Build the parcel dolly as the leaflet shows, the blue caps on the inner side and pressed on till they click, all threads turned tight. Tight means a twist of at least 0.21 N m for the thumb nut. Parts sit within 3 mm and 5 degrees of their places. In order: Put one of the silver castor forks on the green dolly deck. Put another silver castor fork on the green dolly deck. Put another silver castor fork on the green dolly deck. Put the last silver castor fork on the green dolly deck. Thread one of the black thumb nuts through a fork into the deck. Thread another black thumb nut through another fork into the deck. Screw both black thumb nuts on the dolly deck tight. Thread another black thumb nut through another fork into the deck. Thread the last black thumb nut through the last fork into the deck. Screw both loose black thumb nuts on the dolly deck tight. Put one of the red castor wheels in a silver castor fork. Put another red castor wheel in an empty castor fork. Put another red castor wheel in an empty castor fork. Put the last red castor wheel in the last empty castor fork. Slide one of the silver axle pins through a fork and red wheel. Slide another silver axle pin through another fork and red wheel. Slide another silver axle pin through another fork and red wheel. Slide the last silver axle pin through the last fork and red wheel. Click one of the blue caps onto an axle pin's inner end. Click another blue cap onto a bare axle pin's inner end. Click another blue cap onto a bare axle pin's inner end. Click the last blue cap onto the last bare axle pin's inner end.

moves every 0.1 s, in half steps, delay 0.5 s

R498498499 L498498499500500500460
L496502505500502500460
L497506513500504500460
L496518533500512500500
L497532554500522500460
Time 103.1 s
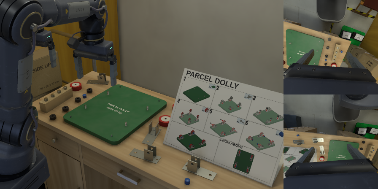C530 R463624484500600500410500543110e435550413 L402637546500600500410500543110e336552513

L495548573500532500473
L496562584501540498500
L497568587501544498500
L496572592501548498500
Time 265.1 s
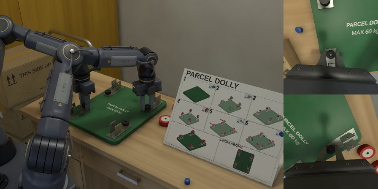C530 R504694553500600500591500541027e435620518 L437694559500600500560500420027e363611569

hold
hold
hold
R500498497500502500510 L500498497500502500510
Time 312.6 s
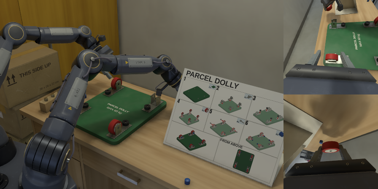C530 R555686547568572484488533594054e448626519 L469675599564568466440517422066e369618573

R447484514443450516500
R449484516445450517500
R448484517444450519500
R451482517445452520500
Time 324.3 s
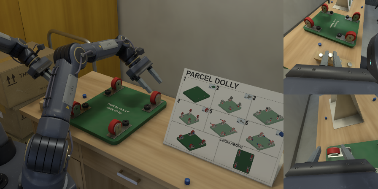C530 R513675565564568466440517422066e437619518 L406675581573565477468502405014e324592542

L500494472551558484500
L498496470551558484500
L500498472552558483500
L503502471553558481500
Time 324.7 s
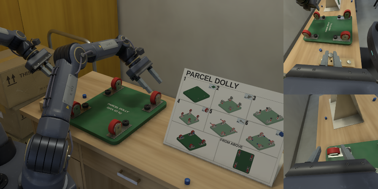C530 R513675565564568466440517422066e437619518 L406668578571566475444530423014e323590537

L504506473551558482500
L504508473549558483500
L506508474548560482500
L506510474546560481500
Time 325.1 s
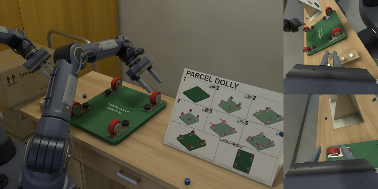C530 R513675565564568466440517422066e437619518 L406667572567568471426559467014e322590535

L506514477546560481500
L509516476548562479500
L511516480546562478500
L509518482546562478500
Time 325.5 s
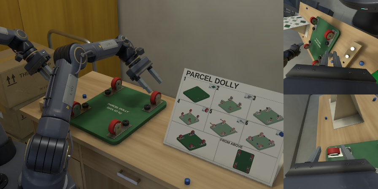C530 R513675565564568466440517422066e437619518 L406668567564571469433570522014e322590534

L510518485544562477500
L511520486544562477500e497514529
L512520489544562477500
L510520490543562475500
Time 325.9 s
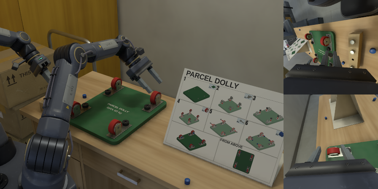C530 R513675565564568466440517422066e437619518 L408671563560573466463563568014e323590537

L510520490539560477500
L511522493536558478500
L509520495531546481500
L505516497521532486500
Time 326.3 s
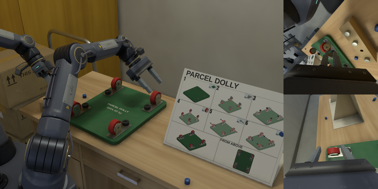C530 R513675565564568466440517422066e437619518 L410676560556574463509539592014e323593542

L503512497513518493500
L501508498505508497500
hold
L500498497500502500500
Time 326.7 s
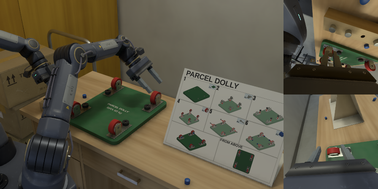C530 R513675565564568466440517422066e437619518 L413680559552576461551509586014e324596549

hold
L500498497
hold
hold
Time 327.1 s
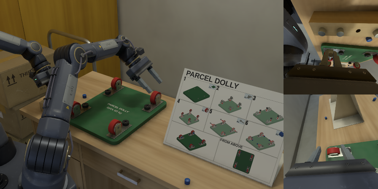C530 R513675565564568466440517422066e437619518 L413683559551576461561500579014e324597551

hold
hold
L500506497
L500516497
L498526496500498500500
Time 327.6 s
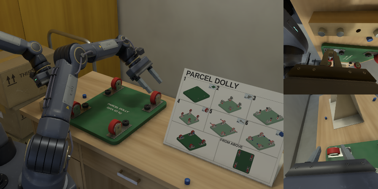C530 R513675565564568466440517422066e437619518 L413683558551577460561500579014e324597551

L499528494
L502520494
L508510491
L517502485
L525500479
L523498480
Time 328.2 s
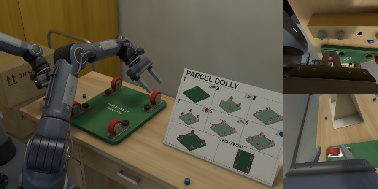C530 R513675565564568466440517422066e437619518 L413687558551576461561500579014e324598554

L517498485
L508498491498500499500
hold
hold
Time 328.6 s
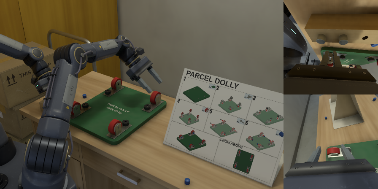C530 R513675565564568466440517422066e437619518 L415689556551577461561500579014e326599556

L504498495
L505498494
L510498490
L516498487
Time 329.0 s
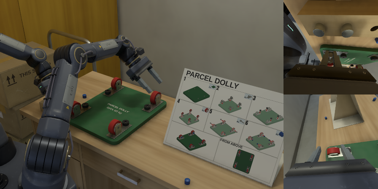C530 R513675565564568466440517422066e437619518 L418689554551576461561500580014e327599556

L518498484
L517498485
L512498489
L508498493
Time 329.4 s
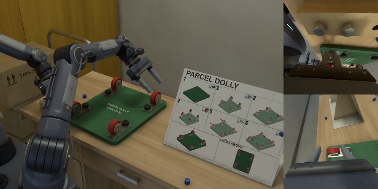C530 R513675565564568466440517422066e437619518 L419689553551576461561500580014e328600557

hold
hold
hold
L500498497500500500514
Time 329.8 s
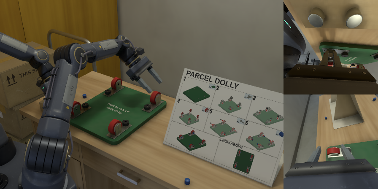C530 R513675565564568466440517422066e437619518 L422689551551576460561500579014e330600558

hold
hold
hold
hold
hold
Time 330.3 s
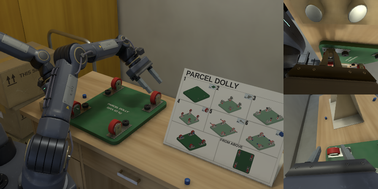C530 R513675565564568466440517422066e437619518 L423689550551576460561500580014e330600558

hold
hold
hold
hold
hold
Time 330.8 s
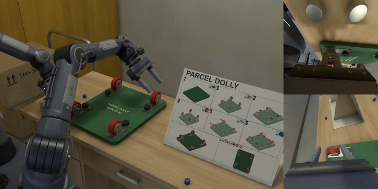C530 R513675565564568466440517422066e437619518 L423689550551576460561500579025e330600558

hold
hold
hold
hold
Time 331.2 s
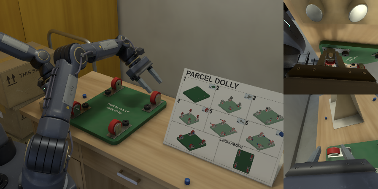C530 R513675565564568466440517422066e437619518 L423689550551576460561500579028e330600558

hold
hold
hold
hold
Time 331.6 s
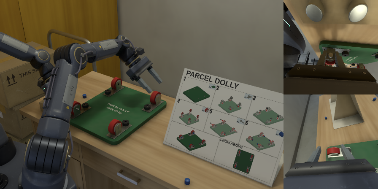C530 R513675565564568466440517422066e437619518 L423689550551576460561500579028e330600558

L498492499
L497482500503500500504
L497466507509500502500
L497456516516502503500
L496460530532506508500
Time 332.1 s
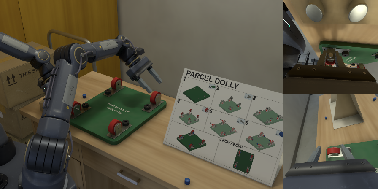C530 R513675565564568466440517422066e437619518 L423689550551576460561500579028e330600558

L495474542550512514500
L495492555563516520500
L491504562570518525500
L486508568572518532500
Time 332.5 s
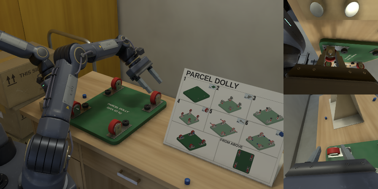C530 R513675565564568466440517422066e437619518 L423683552551579465561496579032e329597552

L483506569571520536500
L479504568569520542500
L476500568568520547500
L473494566564518551500
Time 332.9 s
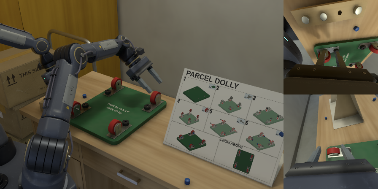C530 R513675565564568466440517422066e437619518 L421681563537593496571475566032e332592545

L471492561561518554500
L472492554553514553500
L474494546543510545500
L479498532529506534500
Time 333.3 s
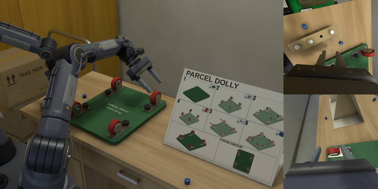C530 R513675565564568466440517422066e437619518 L417681578512592538587471541032e341591546

L485500519518504522500
L492500507
L496500499503500503500
hold
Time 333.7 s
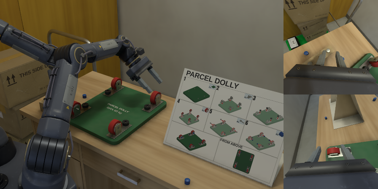C530 R514675565564568466440517422066e437619518 L412680589489572569597492524032e354593548

hold
hold
hold
L498500499
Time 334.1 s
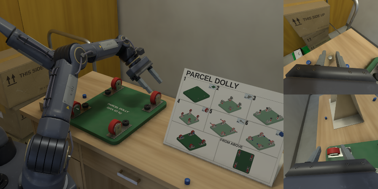C530 R513675565564568466440517422066e437619518 L410680592483565575598500522032e358594549

hold
L498500499
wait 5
L498502499
L498506499
L500512497
L500518497
L500522497
L500522497
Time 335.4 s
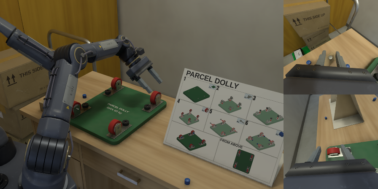C530 R513675565564568466440517422066e437619518 L410680592483564575598500522032e358594549

L500516497
L500508500
L498504499
hold
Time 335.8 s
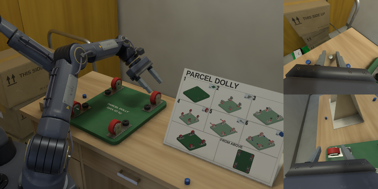C530 R513675565564568466440517422066e437619518 L410683592483564575598500522032e360595550

hold
L501498498500500500468
hold
hold
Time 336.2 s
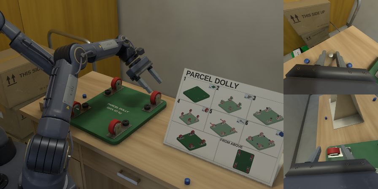C530 R513675565564568466440517422066e437619518 L410687592483564575598500522032e362596551

hold
L498498499
hold
hold
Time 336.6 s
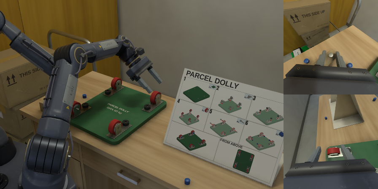C530 R513675565564568466440517422066e437619518 L410687592483564575598500522025e362596551

hold
L500492497
L500484497
L500470497
L500458500
L500448500
L503442500498498496500
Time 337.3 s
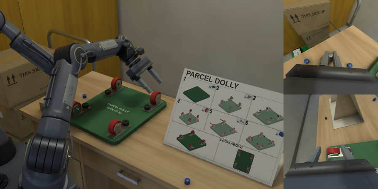C530 R513675565564568466440517422066e437619518 L410687592483564575598500522014e362596551

L510438503490498487500
L520444511480496477500
L535456520468492464500
L550472527458488453500
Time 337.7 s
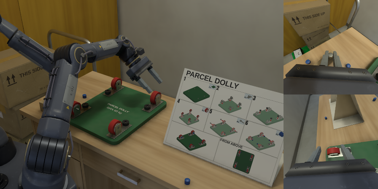C530 R513675565564568466440517422066e437619518 L410680592483565574598500522014e357594549

L562490532449486449500e481516533
L569506532445484448500
L571518534439482451500
L573524530438480456500
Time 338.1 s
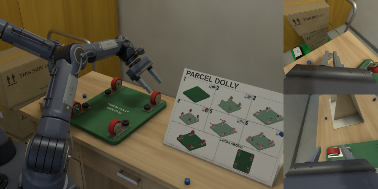C530 R513675564564568466440517422066e437619518 L413669593490573567596491525014e348591546

L571526526434480460500
L571530526432480463500
L568530524430480469500
L565532521429482474500
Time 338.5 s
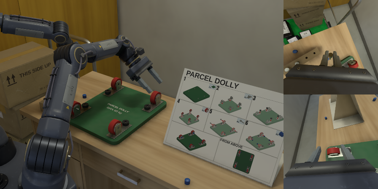C530 R513675565564568466440517422066e437619518 L426668600514592536585471543014e347596555

L556530517439486480500
L544532512453490485500
L529528505471494492500
L516524503485496496500
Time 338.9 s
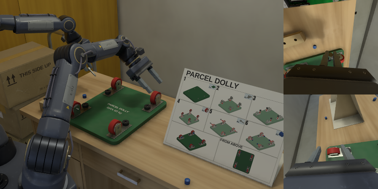C530 R513675565564568466440517422066e437619518 L441673606537593495570476568014e353611572

L506516499
L501510498
hold
hold
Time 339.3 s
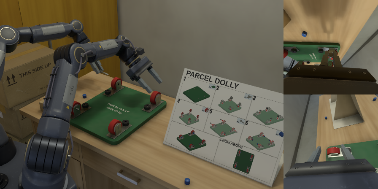C530 R513675565564568466440517422066e437619518 L451680610550578464561497579014e361629582

hold
hold
hold
L501496496
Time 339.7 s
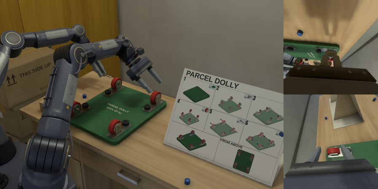C530 R513675565564568466440517422066e437619518 L453683611552577462560500580014e362631583

hold
hold
hold
hold
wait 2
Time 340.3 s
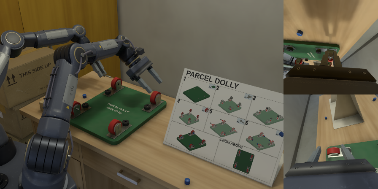C530 R513675565564568466440517422066e437619518 L453683610551577462560500580014e362631583

L501506498
L501514498498500499500
L501524498
L503528497
L507520495
L509508492
L517500485
L525498479
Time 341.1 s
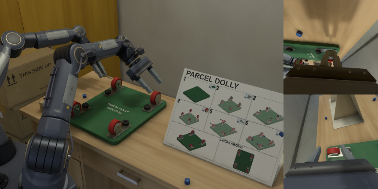C530 R513675565564568466440517422066e437619518 L453685611552576461560500580014e362632584

L523498480
L517498485
L509498492
hold
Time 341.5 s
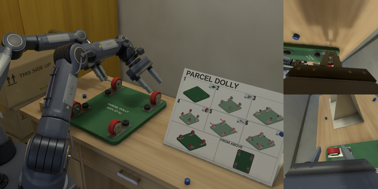C530 R513675565564568466440517422066e437619518 L454689610552576461560500580014e363633584

hold
hold
L504498495
L505498494
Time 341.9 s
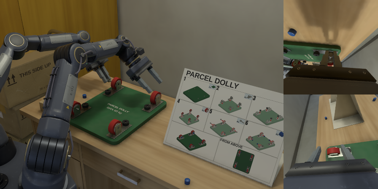C530 R513675565564568466440517422066e437619518 L458689607552576461560500580014e365633584

L512498489
L514498486
L517498483
L514498486
L512498489498500499500
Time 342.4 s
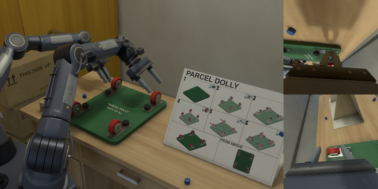C530 R513675565564568466440517422066e437619518 L459689606552576461560500580014e366633583

L509498492
hold
hold
hold
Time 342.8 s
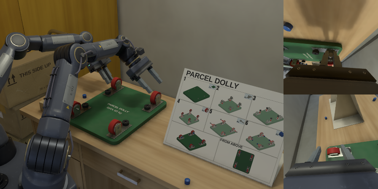C530 R513675565564568466440517422066e437619518 L462689604552576461560500580014e367633583

L500498497500500500514
hold
hold
hold
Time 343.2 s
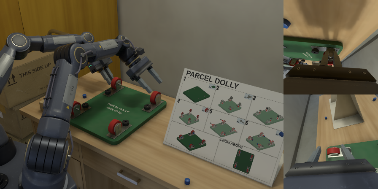C530 R513675565564568466440517422066e437619518 L463689603552576461560500580014e368633583

L498498499
L498498499
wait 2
R488496498503504500466 L498490499
R472492500507510503500 L497480500
